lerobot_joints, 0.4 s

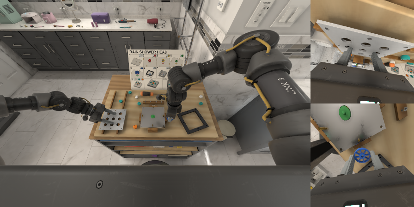R joints 96 11 -115 113 -66 -4 116, 428 -93 90, 0 0 -100, 96 -27 0, 47. L joints 81 60 -121 102 -24 24 -138, 439 279 42, -1 -71 -70, 100 -1 0, 58. Torso joints 822. Base. Head 0 54. Camera 123 0 648, 58 0 -81, 0 -100 0
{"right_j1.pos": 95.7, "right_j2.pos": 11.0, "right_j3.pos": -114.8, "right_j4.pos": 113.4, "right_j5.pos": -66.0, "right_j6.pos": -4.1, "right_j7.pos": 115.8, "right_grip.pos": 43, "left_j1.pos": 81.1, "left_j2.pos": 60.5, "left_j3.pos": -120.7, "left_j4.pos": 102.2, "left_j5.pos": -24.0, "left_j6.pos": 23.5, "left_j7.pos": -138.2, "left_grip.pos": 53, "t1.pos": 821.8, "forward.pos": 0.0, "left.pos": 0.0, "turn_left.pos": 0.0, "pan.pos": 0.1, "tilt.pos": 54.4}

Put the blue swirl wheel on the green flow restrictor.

{"right_j1.pos": 98.0, "right_j2.pos": -0.6, "right_j3.pos": -111.7, "right_j4.pos": 102.8, "right_j5.pos": -67.0, "right_j6.pos": 3.1, "right_j7.pos": 118.0, "right_grip.pos": 38, "left_j1.pos": 81.4, "left_j2.pos": 60.6, "left_j3.pos": -120.7, "left_j4.pos": 102.5, "left_j5.pos": -24.3, "left_j6.pos": 23.4, "left_j7.pos": -138.0, "left_grip.pos": 44, "t1.pos": 819.5, "forward.pos": 0.0, "left.pos": 0.0, "turn_left.pos": 0.0, "pan.pos": 0.1, "tilt.pos": 54.4}
